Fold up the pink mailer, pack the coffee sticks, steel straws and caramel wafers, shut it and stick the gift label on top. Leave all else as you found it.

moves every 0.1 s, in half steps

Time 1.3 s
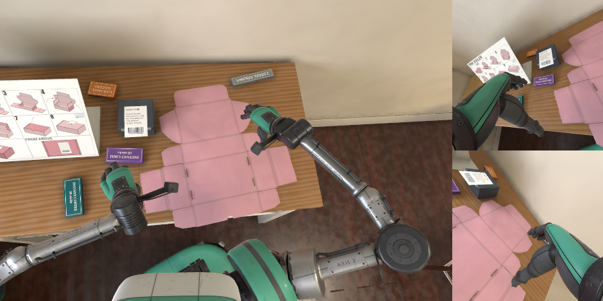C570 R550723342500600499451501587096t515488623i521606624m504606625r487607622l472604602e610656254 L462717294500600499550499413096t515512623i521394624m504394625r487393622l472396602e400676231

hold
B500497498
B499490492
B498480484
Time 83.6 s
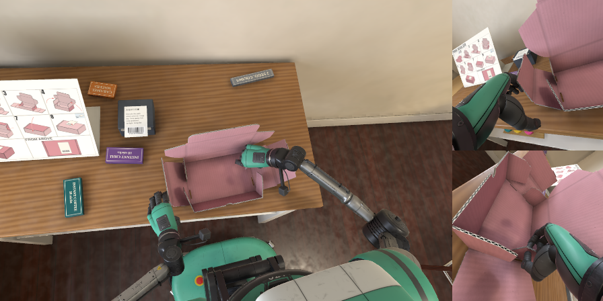C570 R552767330496597526400496503000t517537605i519552606m507546560r490543556l478542551e643718269 L488760286506593536551528419074t515498624i521408625m504409625r487408622l473407608e436694196

L534504503513470512500
L536500506510468515500
L535498508510468517500e568592523
L537494508508468515500
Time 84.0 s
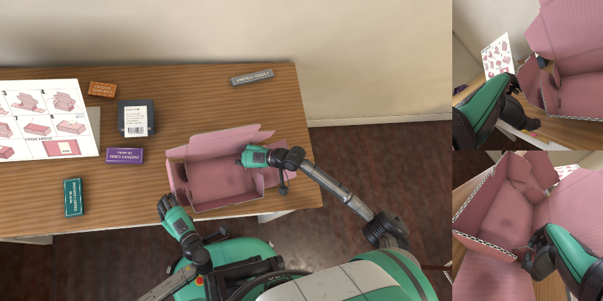C570 R552767330497597526400496503000t517537605i519551606m507546560r490543556l478542551e643718269 L494759287487589544565541436075t515498624i520407625m504409625r487408622l473407608e448713198

L541492516501468513500
L540490522493468510500i500502500
L533488530485478508500
L525488536480492505500e557534541
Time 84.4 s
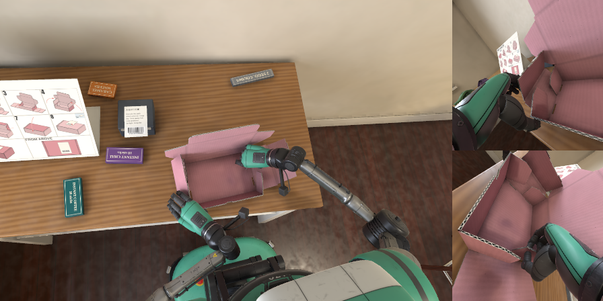C570 R552767330497597526400496503000t517537605i519551606m507546560r490543556l478542551e643718269 L502756290473590535573543447075t514499624i520408625m504409625r487408622l473407608e465728207

L515490542478510504500i501502501e532518526
L509490542479524507500e505502518
L507492535483532508500e483490516
L508496529487534511500t502499501e473484513
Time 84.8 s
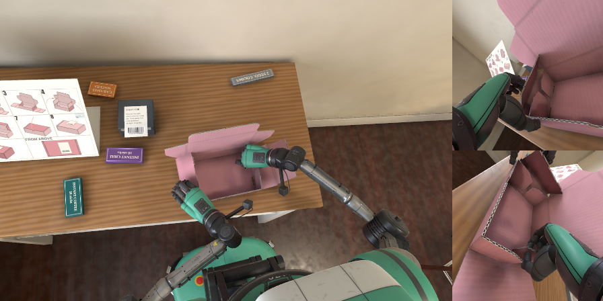C570 R552767330497597526400496503000t517537605i519551606m507546560r490543556l478542551e643718269 L504754297473592527561538430076t514499624i520408626m504409625r487408622l473407608e467729211

L510498524488536513500t502498501
L509498521488534513500i502502500
L509502519486532513500t502498500i501500500m500501500r500501500l500501500
L509504519482530514500t501497500r500505500l500504501
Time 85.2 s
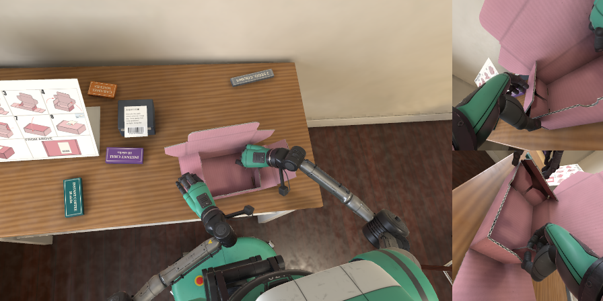C570 R552767330497597526400496503000t517537605i519551606m507546560r490543556l478542551e643718269 L505754300470592526538536415077t515500624i520408625m504409625r487408622l473409609e462726214

L506506516477522516500
L502508515472512517500r500504500
L501512513469498514500t500497500i501502500m500501500r500502500l499498499
L497514512470488510500
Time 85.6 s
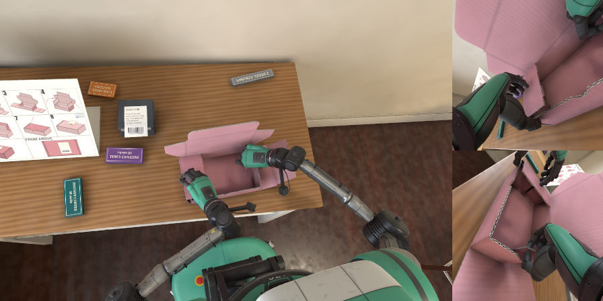C570 R552767330497597526400496503000t517537605i519551606m507546560r490543556l478542551e643718269 L506755301461592509530522407076t515499624i520407625m504410625r487413622l473415610e464726220

L498510508480490505500
Lr500501500l499497499
hold
Lt500499500
hold
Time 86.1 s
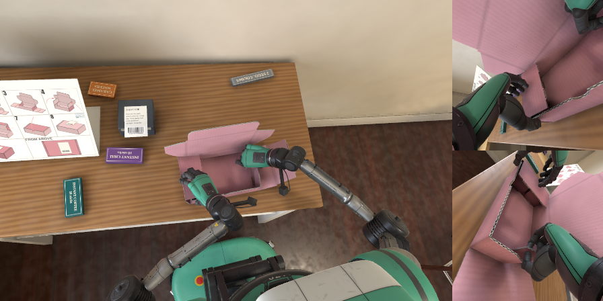C570 R552767330497597526400496503000t517537605i519551606m507546560r490543556l478542551e643718269 L505755301459591503532517407075t515498624i520406625m504410625r488414622l473416611e468727224

L498510506
L498512506
L497514503
L497514503
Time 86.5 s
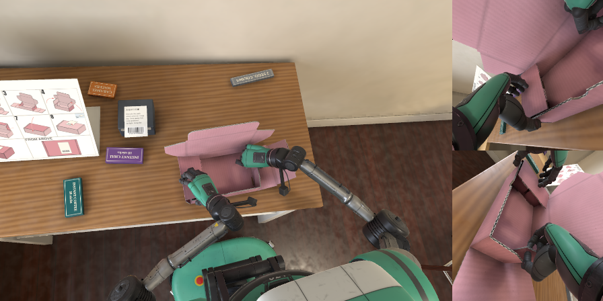C570 R552767330497597526400496503000t517537605i519551606m507546560r490543556l478542551e643718269 L506756301459591504532518407075t515499624i520407625m504410625r488414622l473416611e468727223

hold
hold
L497512503
R505530497 L497514503
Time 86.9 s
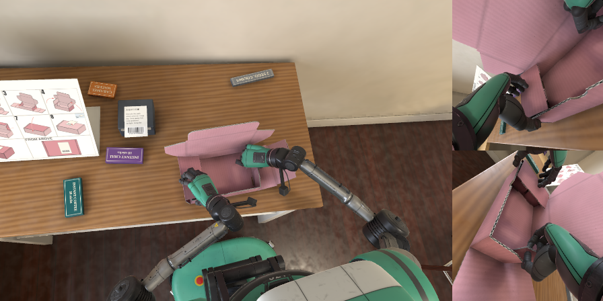C570 R552767330497597526400496503000t517537605i519551606m507546560r490543556l478542551e643718269 L505756301459591504532518407075t515499624i520407625m504410624r488414622l473416611e468727223

R505522497 L497516503
R503516497 L497518503m500500501
R501514496
R499512498
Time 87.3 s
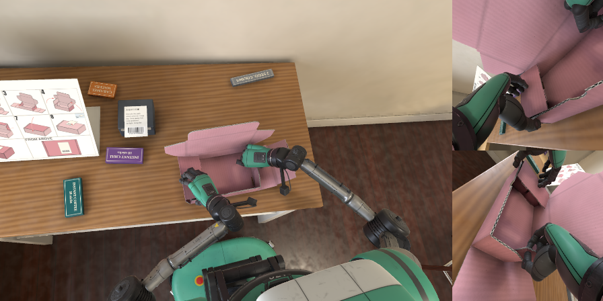C570 R553767330497597525400496503000t517537606i519551607m507546561r490543556l478542551e644718269 L506756302459591505532519407075t515499624i519407625m503410624r488414622l473416611e468727223

R499512498
hold
R501512498
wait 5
L498518501
hold
hold
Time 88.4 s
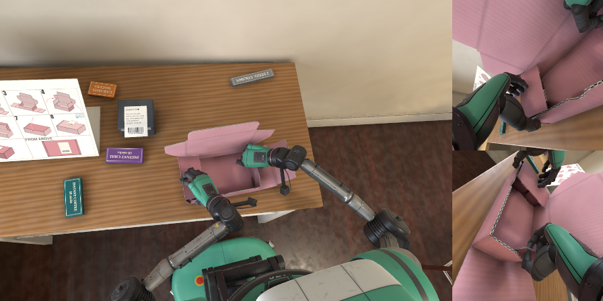C570 R553767330497597525400496503000t517537606i519551607m507545561r490543556l478542551e644718269 L506757302458591505532520407076t514499624i519407625m503410624r488414622l473416611e468727223

hold
hold
L493514502489506495500t501499501i502501501r500499500l500500499
L487510501479518492500m501498501r500497500l499493498
L484508500472528490500t500501500i501500500m501496501r500492500l499490497
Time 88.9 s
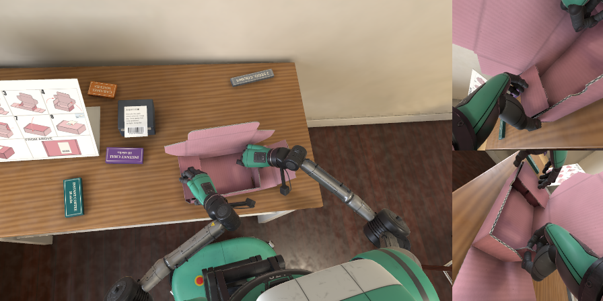C570 R553767329497597525400496503000t517537606i519551607m507545561r490543556l478542551e644718269 L505756302461592502524512404077t515500625i520405625m503410624r488412622l473414610e466726223

L482506499469530491500t500501500i501500500m501495501r500492500l499489496
L482508499471530492500t500503500i502499500m501492501r500493500l500492497
L482508499472530490500m501491501r500496500l500495498
L481508501472532488500i503500501m501490501
